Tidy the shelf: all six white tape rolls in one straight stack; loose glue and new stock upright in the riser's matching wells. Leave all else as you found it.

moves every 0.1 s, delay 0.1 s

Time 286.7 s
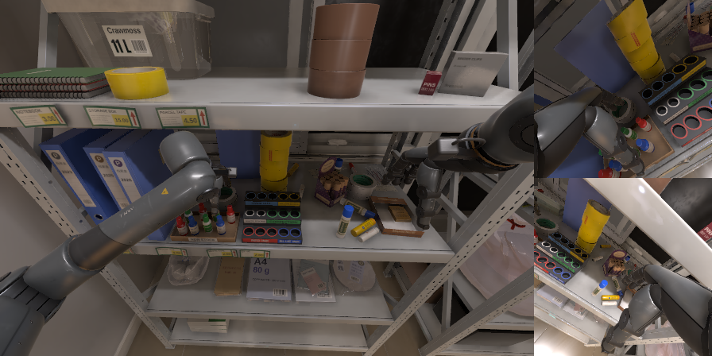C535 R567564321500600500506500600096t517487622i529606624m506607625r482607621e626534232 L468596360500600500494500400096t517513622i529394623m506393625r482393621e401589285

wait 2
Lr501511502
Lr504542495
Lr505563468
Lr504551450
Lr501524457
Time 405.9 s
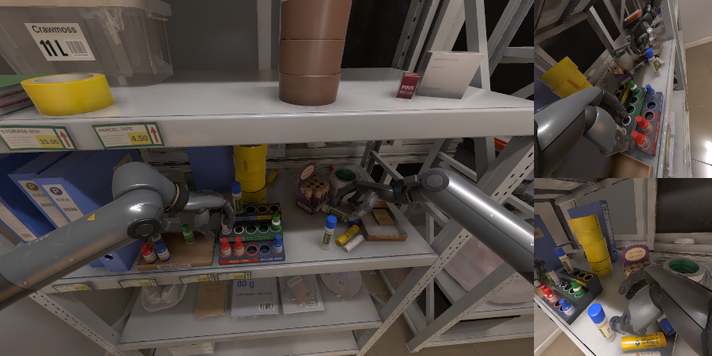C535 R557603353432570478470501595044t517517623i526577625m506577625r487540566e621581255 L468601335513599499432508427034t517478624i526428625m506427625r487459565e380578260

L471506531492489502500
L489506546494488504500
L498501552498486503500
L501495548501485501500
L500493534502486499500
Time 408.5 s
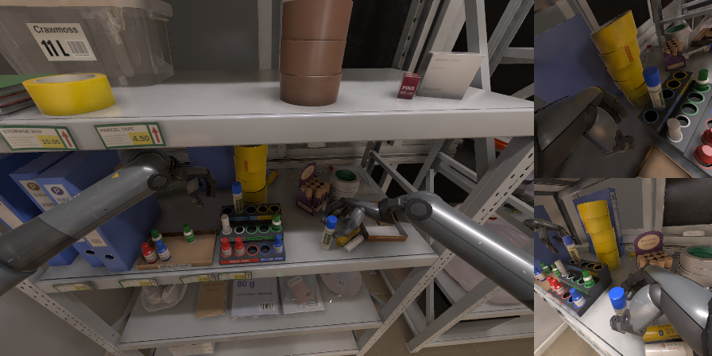C535 R548612346432570478470501595039t517519623i526574625m506574625r487540566e623583250 L456600363517598494464500407035t517479624i526428625m506427625r487460566e386578273

Rt500503500i500495500m500495500
Rt500503500i500495500m500495500
Rt500503500i500495500m500495500
Rt500503500i500495500m500495500
Rt500503500i500495500m500495500
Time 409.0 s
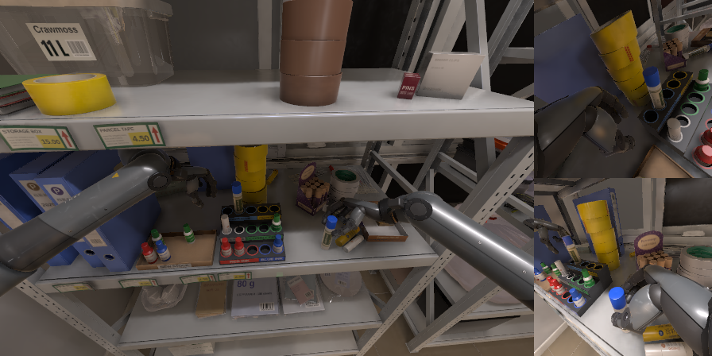C535 R548612346432570478470501595026t517524623i525567625m506567625r487540566e623583250 L456600363517598494464500407035t517479624i526428625m506427625r487460566e386578273

Rt500504500i500495500m500495500
Rt500501500i500499500m500499500
Rt500507499i500497499m500498499r500500499
Rt501513497i500495498m500495497r500500497
Rt501516496i499493498m500493497
R500499500i499493498r500500497
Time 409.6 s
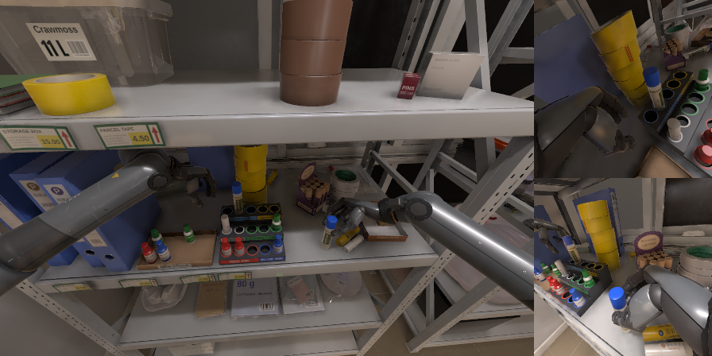C535 R548612346432570478470501595020t517526623i525563625m506562624r487540565e622583250 L456600363517598494464500407035t517479624i526428625m506427625r487460566e386578273

R500495500t501516496i499491497m500492497r500500497
R500489500r500500497
R500485500r500500497
R500485500
R500490499t502516496i499492498r500501497
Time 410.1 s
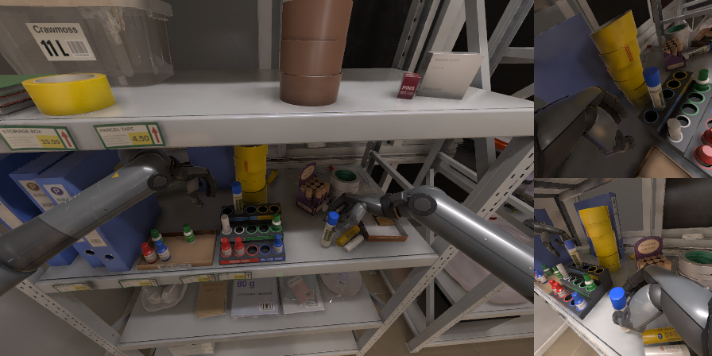C535 R548607346432571478470501595019t516527623i525563624m506562624r487540560e623582250 L456600363517598494464500407035t517479624i526428625m506427625r487460566e386578273

hold
hold
Rr500501499
R499498501
R493490501
R486480502501501499500
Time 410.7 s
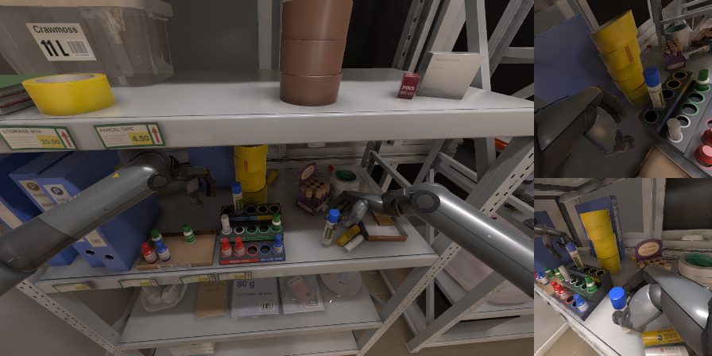C535 R548606346432570478470501595019t516527623i525563625m506562624r487542557e623581250 L456600363517598494464500407035t517479624i526428625m506427625r487460566e386578273

R477473506502502499500
R470470510503502501500
R467472516504500507500
R467477521506499511500
R467482525507498512500e481514526
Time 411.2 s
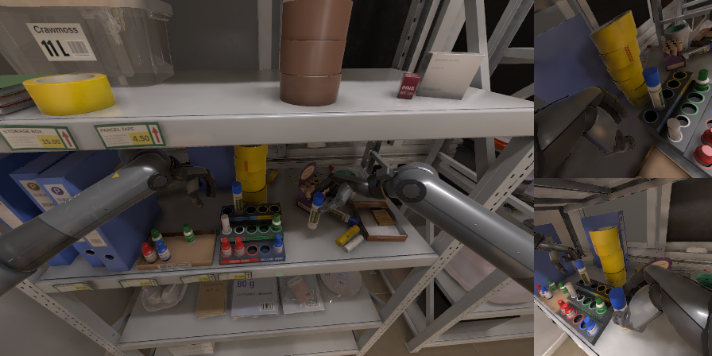C535 R535592350430569482472496596019t516527623i525563625m506562624r487542557e620580259 L456600363517598494464500407035t517479624i526428625m506427625r487460566e386578273

R464487525506498512500
R460491521503497508500
R456495517501497503500
R454498512498497497500
R453500508496497492500
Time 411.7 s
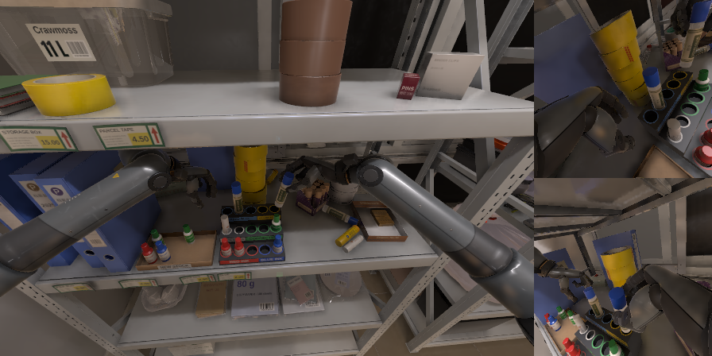C535 R514586362420558483469484594019t516527623i525563625m506562624r487542557e608586275 L456601363516598494464500407035t517479624i526428625m506427625r487460566e386578273

R454501505495498489500t503516496r500501499
R458502502494498488500
R470505500495498491500
R484508500497499494500
R494506500
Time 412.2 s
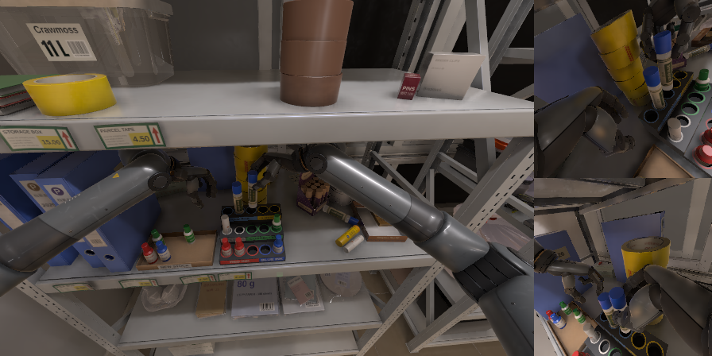C535 R492587365433569473462500593019t517527623i525563625m506562624r486543556e593580291 L456601363517598494464500407035t517479624i526428625m506427625r487460566e387578273

R499502499
hold
hold
hold
R501501500502500500500
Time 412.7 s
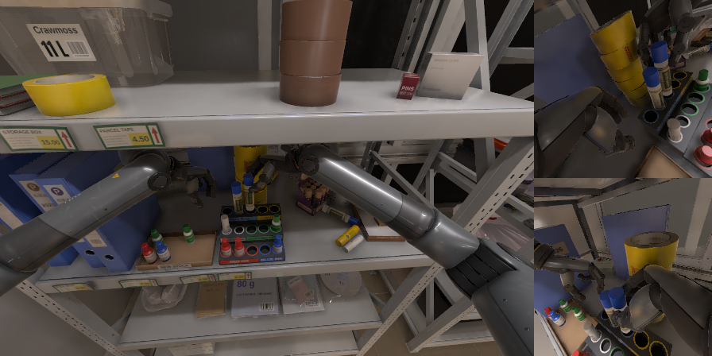C535 R490589365434570472462502592019t517527623i525563625m506562624r486543556e591580292 L456601363517598494464500407035t517479624i526428625m506427625r487460566e386578273

R502502499503500499500
R502502498
R501502499501500500500
R500504500
R500505500
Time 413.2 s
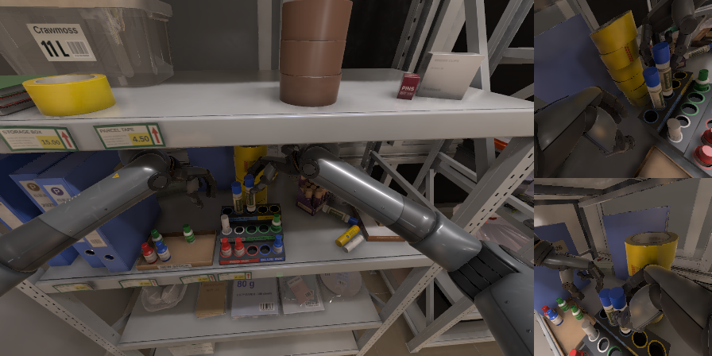C535 R491590365435571474462499593019t517527623i525563625m506562624r486543556e592581291 L456601363517598494464500407035t517479624i526428625m506427625r487460566e386578273

R500505500
R500504500
hold
hold
R500500499
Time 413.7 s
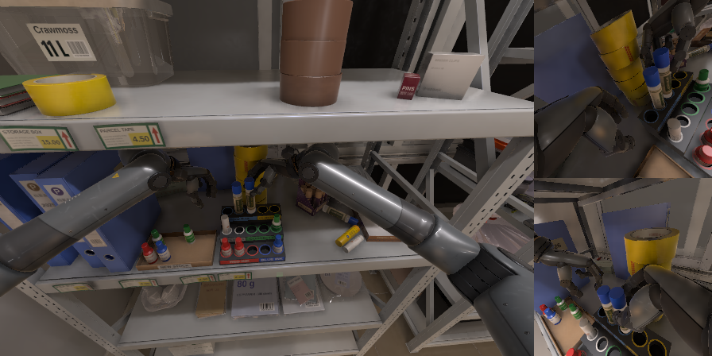C535 R491592365435571474462499593019t517527623i525563625m506562624r486543556e592582291 L456601363517598494464500407035t517479624i526428625m506427625r487460566e386578273

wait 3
R500503500
R500506500
R500507500
R500505500
R500503499
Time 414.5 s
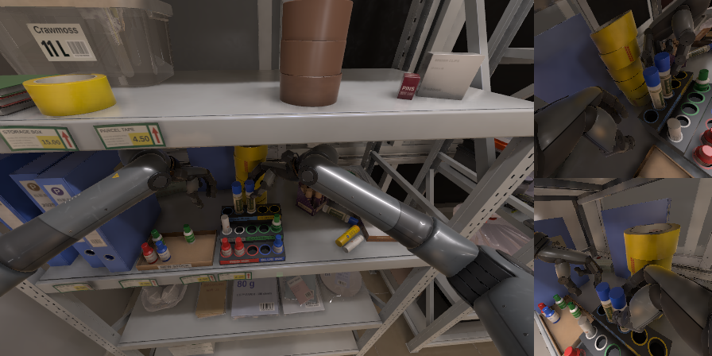C535 R491595365435571474462499593019t517527623i525563625m506562624r486543556e592583290 L456601363517598494464500407035t517479624i526428625m506427625r487460566e386578273

hold
hold
hold
Rt501508498i500495499m500497499 L499504487499499496500
Rt500501500i500499500m500499500 L498508472498499492500
Rt500499500i500501500m500501500 L496511460497500491500
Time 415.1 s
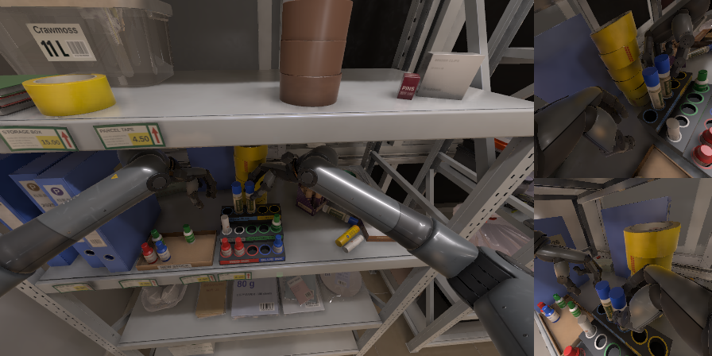C535 R491596364435571474462499593020t517526623i525563625m506562625r486543556e592583290 L456601361519598493464500407035t517479624i526428625m506427625r487460566e385578271

Rt500499500i500502500m500502500 L495512453497500492500
Rt500498500i500502500m500502500 L495512452496500492500
R502499501t500498500i500503500m500503500 L494511453495500492500
R508497504t500496500i501506500m500506500r500499504 L491509454493500492500
R516496505500501500500t500499500i500503500m500503500r500499505e509493498 L486506454491500491500e499508453
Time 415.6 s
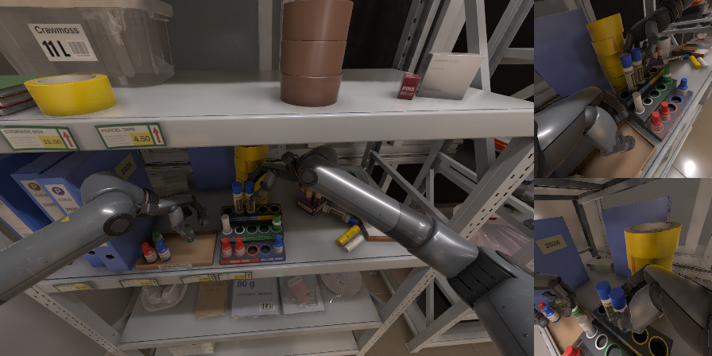C535 R491595365435571474462499593026t517523624i525566625m506565625r486543556e593583290 L454607337534593488465500406035t517479624i526428625m506427625r487460566e377578247

R527498503500505497500t500495500i501507500m500507500r500499505 L480503456489501490500
R535501498500509495500t500495500i501507500m500508500r500499505 L473501458488502489500
R539508493499513493500r500499505 L466499463490502490500
R541514489498515491500t500498500r500499504 L461498468492501491500
R540517488499516491500 L456499473495500493500
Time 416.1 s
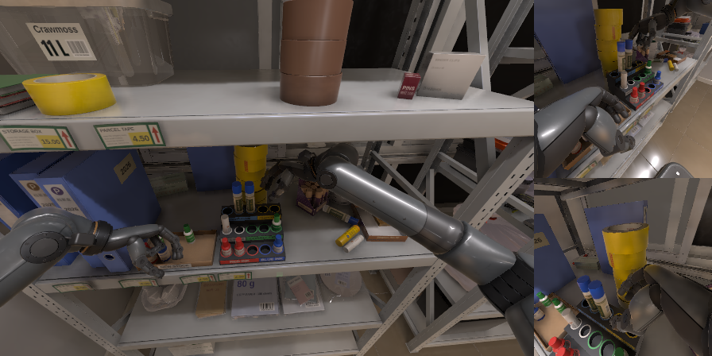C535 R506596365437575482474502597042t517518624i526576625m506576625r487541564e602580284 L442608314550582472463491408035t517479624i526428625m506427625r487460566e379584221

R539518489499516491500 L453500477498500494500
R540519491499516491500r500500501 L451500480500500495500
R542519494500516491500 L450500483502500495500
R543519497500516491500 L450501485503500495500
R544519499499516491500 L451502486503499495500
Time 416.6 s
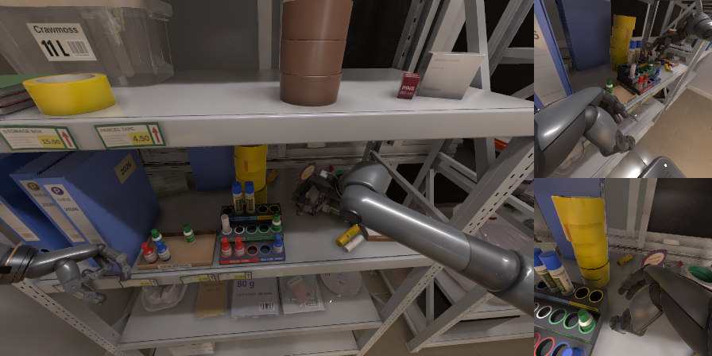C535 R529606360448585499505505600043t517517624i526576625m506577625r487540567e614580270 L417608302559576471463493407035t517479624i526428625m506427625r487460566e386590207

R546517501500516491500e511494484 L458502489502499495500
R547516504500517491500e510494485 L468502492501499494500
R548514506500517491500e508495487 L483501496501500496500
R549511507501517492500 L494500499
R547508507501517492500
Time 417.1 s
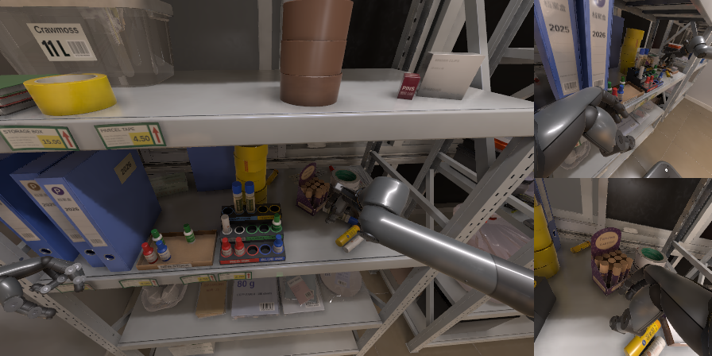C535 R554615362464592513536501593043t517517624i526576625m506577625r487540567e620578261 L399609297566571475465501407035t517479624i526428625m506427625r487460566e388593205

R540505507501516492500
R528503506500515493500
R515501504500513494500
R506500502500508496500
R501501500500503498500
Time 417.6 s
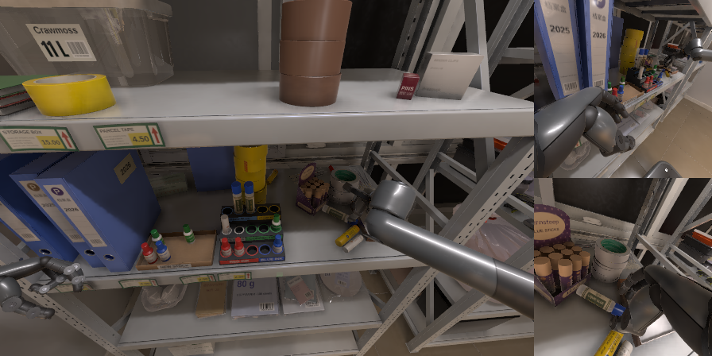C535 R573618365481596522561494579043t517517624i526577625m506577625r487540567e620578261 L398608297566571475464501407035t517479624i526428625m506427625r487460566e388593205

hold
hold
R500499500
hold
hold
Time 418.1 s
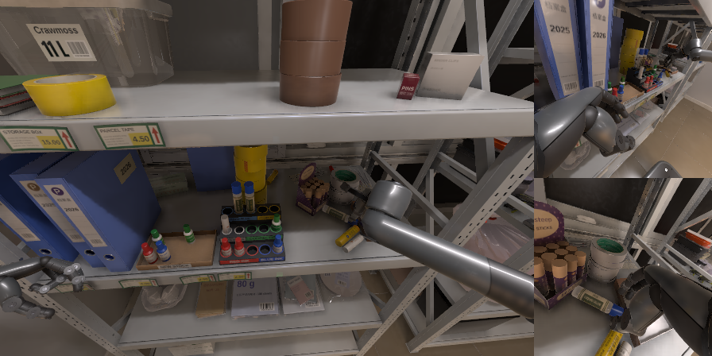C535 R574618365483596522563493577043t517517624i526576625m506577625r487540567e620579261 L398608297566571475464501407035t517479624i526428625m506427625r487460566e388593205

R500500500
R497502505
R491505513
R487510520
R486517521500501500500
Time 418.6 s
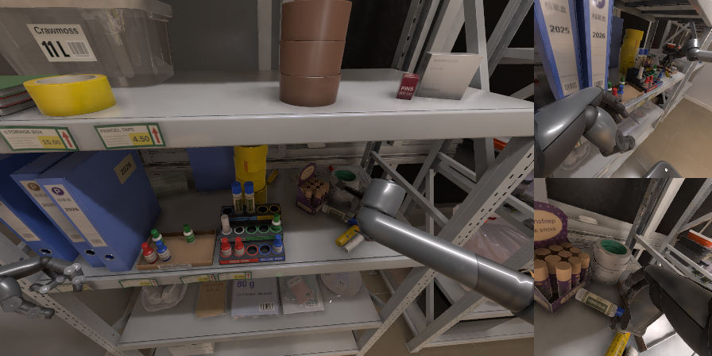C535 R571619369483596522563493577043t517517624i526576625m506577625r487540567e618580264 L398608297566571475464501407035t517479624i526428625m506427625r487460566e388593206

R489519516e487509515
R494519508
R498516502
R501512499
R500508499
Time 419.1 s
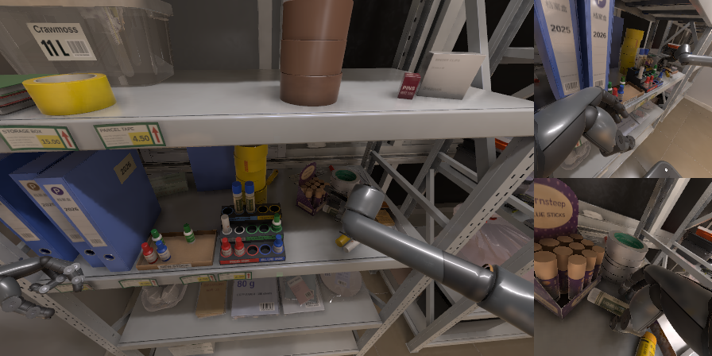C535 R568628375484596522564493577043t517517624i526577625m506577625r487540567e612585270 L398608297566571475464500407035t517479624i526428625m506427625r487460566e388593205

hold
hold
hold
Rt500505500i499493500m500494500
hold
Rt500505500i499493500m500494500
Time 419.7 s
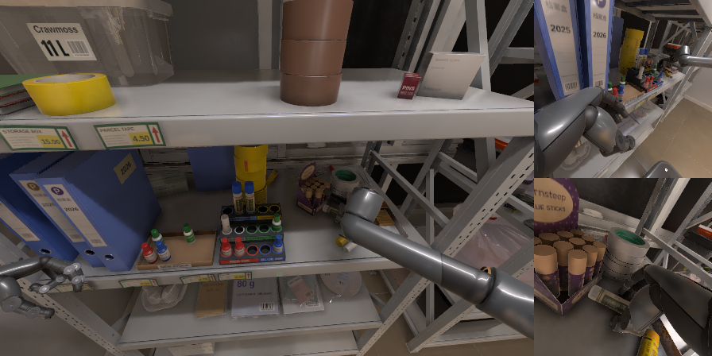C535 R568630374483596522564493577041t517518624i526575625m506575625r487540567e612586270 L398608297566571475464500407035t517479624i526428625m506427625r487460566e388593205

Rt500504500i499492500m500494500
Rt500504500i499493500m500494500
Rt500504500i499492500m500494500
Rt500505500i499492499m500494500
Rt500500499i500498499m500494500
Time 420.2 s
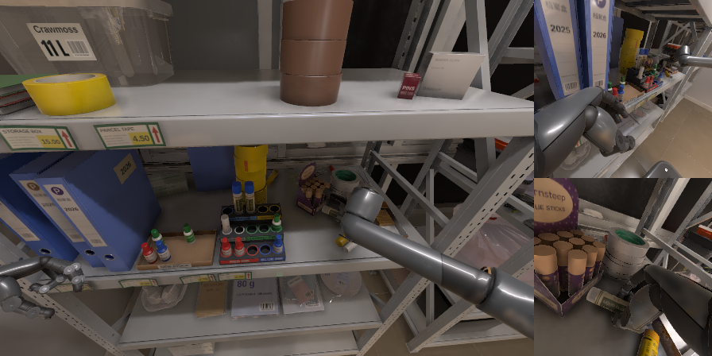C535 R568630374483596522564493577024t517524624i525564626m506565625r487540567e612586270 L398608297566571475464500407035t517479624i526428625m506427625r487460566e388593205

Rt500505499i500495499m500498499
Rt501512498i499493498m500497498r500500498
Rt502518496i499491497m500495497r500500497
Rt502519495i499490497m500494497
R500497500t502519495i499489497m500492497r500500497
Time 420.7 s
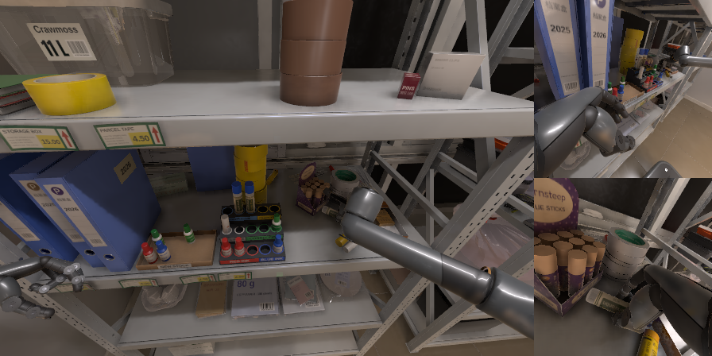C535 R568630374483596522564493577021t516524624i525561625m506563625r487541565e612586270 L398608297566571475464501407035t517479624i526428625m506427625r487460566e388593205

R500492500r500500497
R500487500i499488496
R500485500r500500497
R500487500
hold
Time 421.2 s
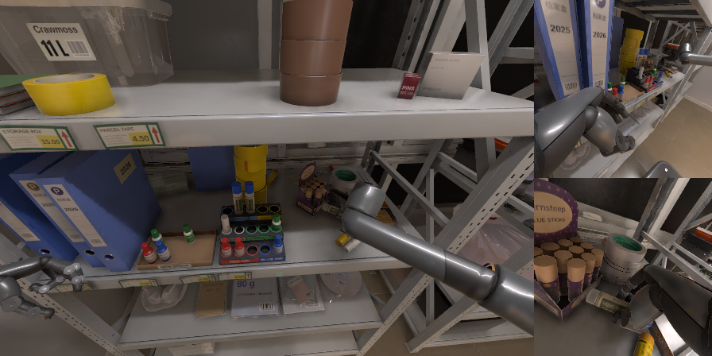C535 R568625374483596522564493577020t516525624i525561626m506562625r487541561e612585270 L398608297566571475464500407035t517479624i526428625m506427625r487460566e388593205

Rm500493497r500501497
hold
hold
R498489495501497496500
R496480490502494492500t503518495r500501499
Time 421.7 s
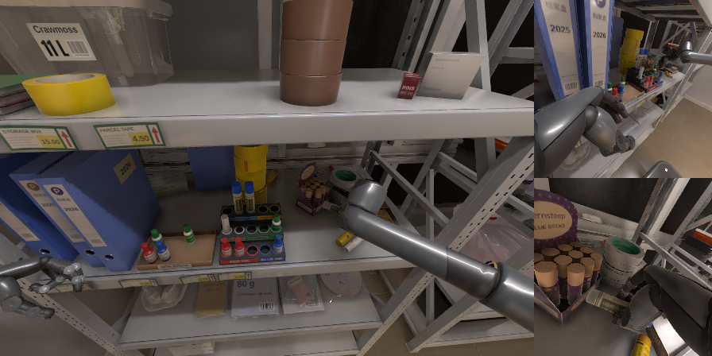C535 R568624374483596522564493577020t516525624i525561625m506562625r487542557e613584270 L398608296566571475464500407035t517479624i526428625m506427625r487460566e388593205

R492476485504492490500
R488478481505490488500e509488494
R486481479506489487500e509488493
R484482478506489487500
R481484478507489487500
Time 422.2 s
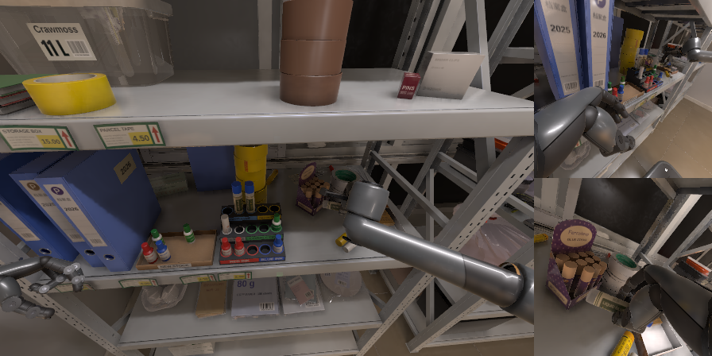C535 R563613367499596528548476584020t516525624i525561625m506562624r486542556e617579268 L398608297566571475464500407035t517479624i526428625m506427625r487460566e388593205

R479485478507489487500
R477486478507489488500
R474486477508489488500
R470487477508489488500
R467487478508489488500e494502510
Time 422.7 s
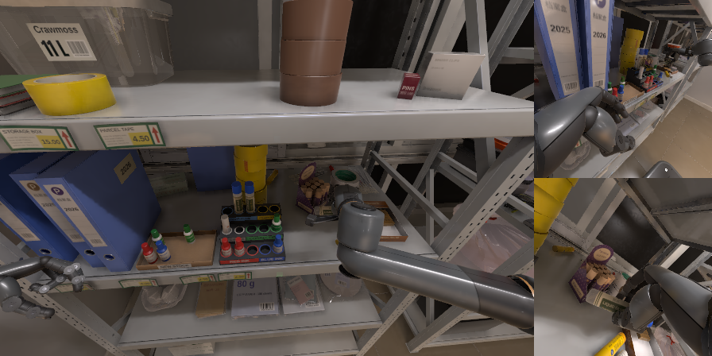C535 R552604355514589543521455587020t516525624i525561625m506562624r486542556e618577266 L398608297566571475464500407035t517479624i526428625m506427625r487460566e388593205

R463488479509489489500e490504514
R459489480510489490500e484509518
R456489480510490490500e479512522
R453490481510490490500e474512526
R451490484510490490500e469510528
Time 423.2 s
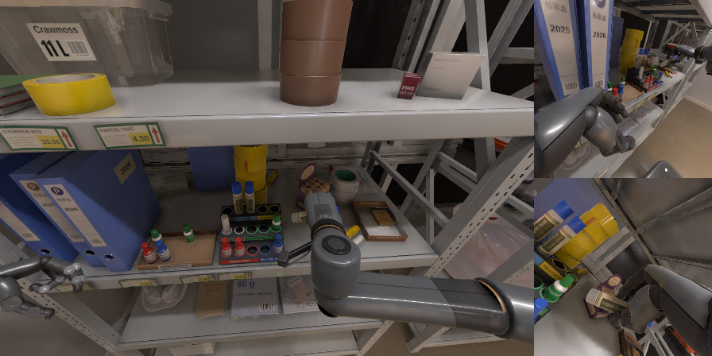C535 R531597344522576561493439579020t516525624i525561625m506562624r486542556e611581275 L398608297566571475464500407035t517479624i526428625m506427625r487460566e388593205

R451491486509491490500e465508529
R450491488508492490500e461506529
R449492490507492490500e458503528
R448491493506492489500e455499526
R449491496506493488500e453495524
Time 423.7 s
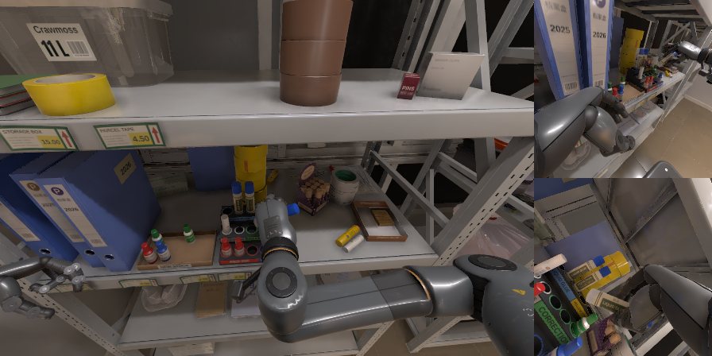C535 R504592338524560576469431565020t516525624i525561625m506562624r486542556e590585290 L398608297566571475464500407035t517479624i526428625m506427625r487460566e388593205

R450490501504495486500e452490522
R452490507501497484500e451488518
R459490513498499483500e457485514
R468492517496500483500e465484510
R477493520495502483500e471484507 L501500500
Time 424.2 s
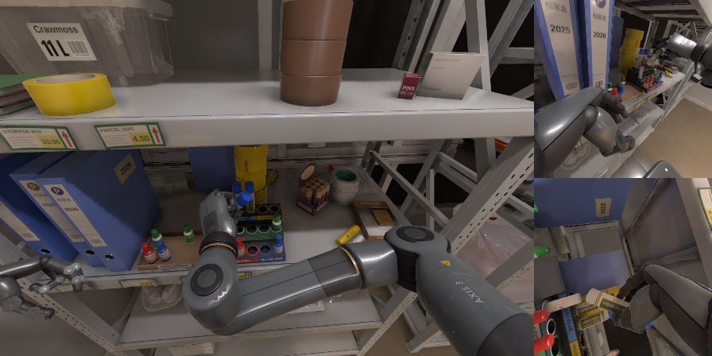C535 R479586340533549580446440559020t516525624i525561625m506562624r486542556e565580301 L398608297566571475464500407035t517479624i526428625m506427625r487460566e388593205

R484494522495503483500e474485505
R489496523494503484500e479485504
R492498523493504484500e481486503
R494501523493504484500e482486502
R496504523493504484500
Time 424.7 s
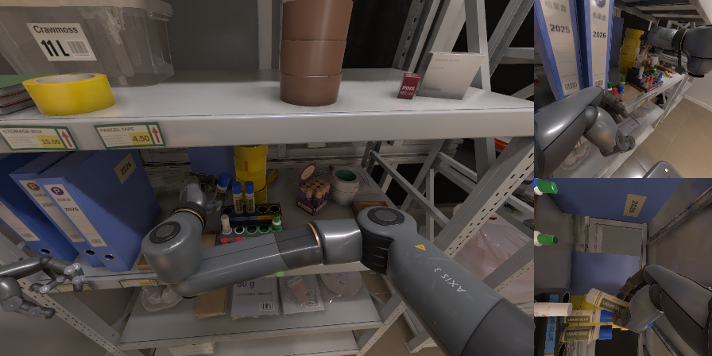C535 R470584351553544573434467568020t516525624i525561625m506562624r486542556e550572304 L398608297566571475464500407035t517479624i526428625m506427625r487460566e388593205

R498511523494504484500
R500518521495503485500
R501522514496501490500
R501522507498500495500
R501516502
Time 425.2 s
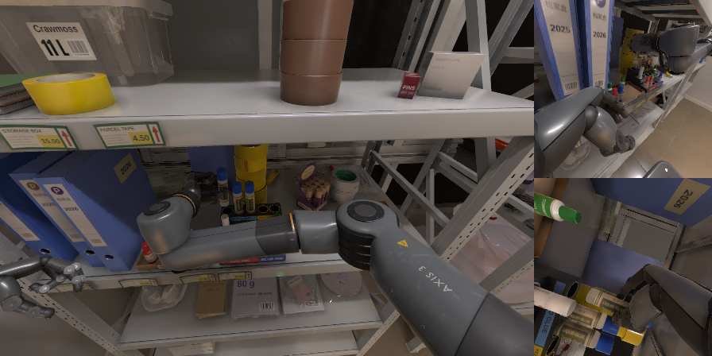C535 R470590362568535565433492574020t517525624i525561625m506562624r486542556e542569303 L398608297566571475464500407035t517479624i526428625m506427625r487460566e388593205

hold
R500501499
hold
hold
hold
R501503499503500498500
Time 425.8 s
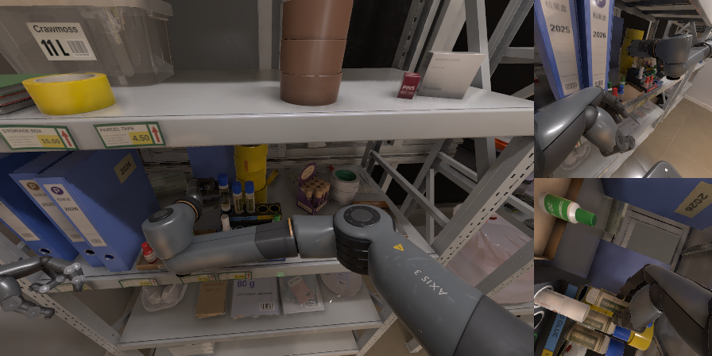C535 R470595362568534565433494574020t517525624i525561625m506562624r486542556e541571303 L398608297566571475464501407035t517479624i526428625m506427625r487460566e388593205

R501505498505500497500
R500505499504500498500
R500504500t503519495m500494498
R501505500
R501505500
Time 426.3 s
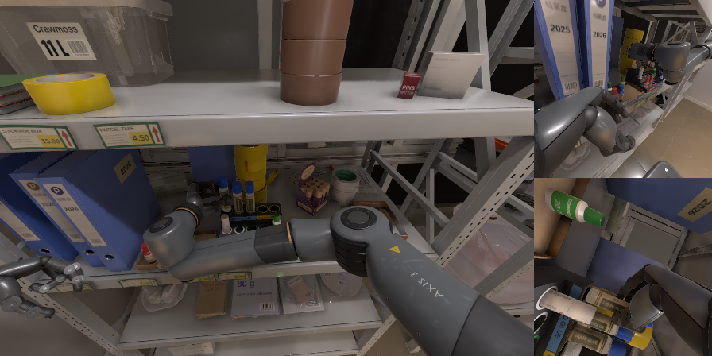C535 R470597362569529566433492574020t517525624i525561625m506562624r486542556e541571303 L398608297566571475464501407035t517479624i526428625m506427625r487460566e388593205

R501504500
R500504500
hold
hold
hold
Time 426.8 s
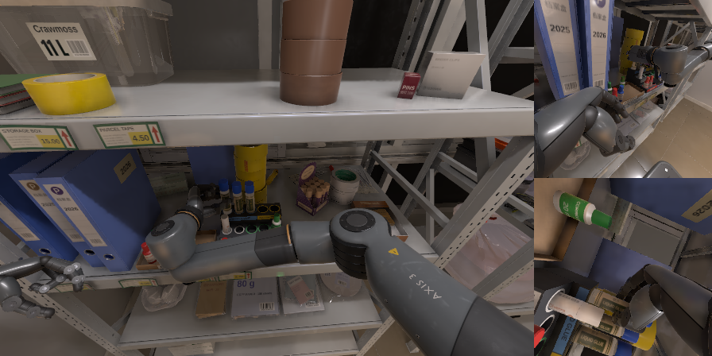C535 R470599362569529566433492574020t517525624i525561625m506562625r486542556e541573302 L398608297566571475464500407035t517479624i526428625m506427625r487460566e388593205

R500503499
R500506499
R500507500
R500506500
hold
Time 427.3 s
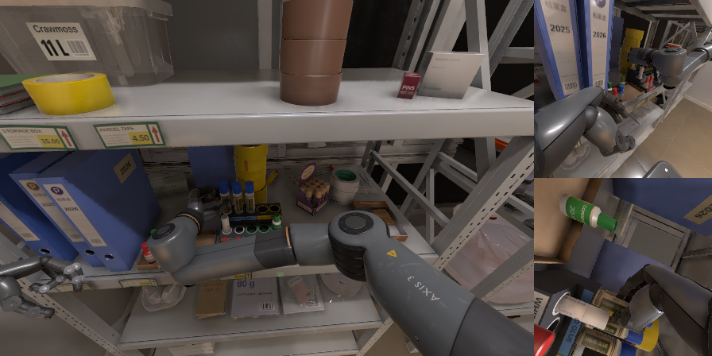C535 R470601362569529566433492574020t517525624i525561625m506562625r486542556e540574302 L398608297566571475464500407035t517479624i526428625m506427625r487460566e388593205

hold
hold
hold
Rt502514497i499491498m500496499 L500499499500496503500
Rt501505499i500497499m500498499 L500499499501491507500
Rt500499500i500501500m500501500 L501499498502488509500
